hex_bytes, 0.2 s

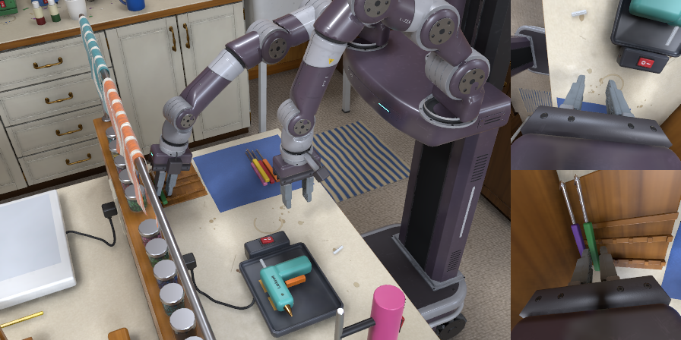R -277 951 1069, -30 94 -12, 87 33 36, 18. L 56 882 945, 1 100 0, -93 1 -38, 40. Base. Camera 1780, -3 64 77, 100 4 0

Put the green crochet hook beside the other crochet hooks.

8057F27FE800800800CE7800800800800800800930800800800
